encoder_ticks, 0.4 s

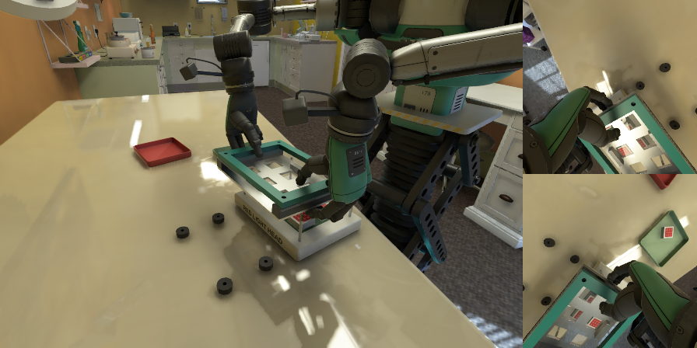R joints 90 45 -97 98 -85 74 -38, 474 -90 123, -4 74 -68, -4 -68 -74, 34, tips 15 22 124, 24 71 126, 6 72 125, -10 40 66, -21 39 59. L joints 94 42 -103 96 -81 72 -40, 479 83 122, -6 -73 -68, 3 -68 73, 35, tips 14 -22 125, 24 -72 126, 6 -72 126, -10 -40 66, -21 -39 60. Torso joints 306. Base. Camera 780 372 380, -51 -72 -47, -82 58 1
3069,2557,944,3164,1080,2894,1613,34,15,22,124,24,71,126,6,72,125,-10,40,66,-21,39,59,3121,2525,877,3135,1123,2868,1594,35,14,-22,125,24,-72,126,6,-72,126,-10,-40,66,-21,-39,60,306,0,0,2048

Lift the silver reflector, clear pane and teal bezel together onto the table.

3055,2392,973,2841,1117,2937,1446,19,15,31,123,23,66,124,6,65,123,-10,40,66,-21,39,59,3087,2374,910,2820,1165,2913,1444,20,16,-34,123,23,-65,124,7,-63,123,-10,-40,66,-21,-39,59,306,0,0,2048
